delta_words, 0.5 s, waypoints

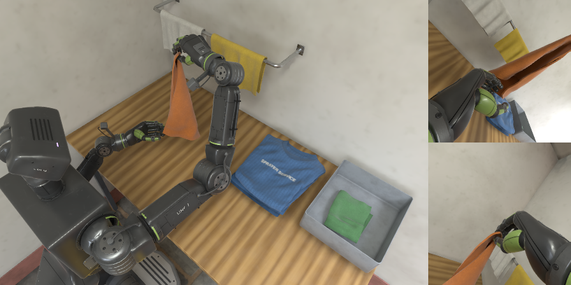R -112 529 809, -50 64 59, -42 -77 48, 0, tips 18 44 122, 21 60 126, 4 56 124, -12 53 121, -27 55 109. L -210 845 762, 96 -6 -28, -28 -1 -96, 35, tips 15 -22 124, 21 -72 125, 4 -72 126, -12 -72 122, -28 -75 109. Base. Camera 1924, 0 76 65, 100 0 0

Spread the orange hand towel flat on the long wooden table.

R right 0t499512495i499489496m500498499r500500500l500500500 L right 24 up 2 near 2 tipaway 0t500499500i500500500m500500500r500500500l500500500 B500500500
